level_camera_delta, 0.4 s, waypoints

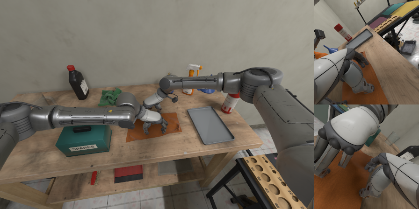R -34 546 501, -2 100 -1, -98 -3 -21, 66, tips 12 10 134, 26 92 136, 7 92 135, -11 43 71. L -11 546 391, 2 100 0, -98 2 -21, 66, tips 12 -10 134, 26 -92 135, 7 -92 135, -11 -43 71. Base. Head -8 42. Camera 731, 0 67 74, 100 0 0

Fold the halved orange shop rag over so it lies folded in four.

R500511500500500500501t500500500i500500500m500500500r500500500 L500510500500500500501t500500500i500500500m500500500r500500500 B500500500
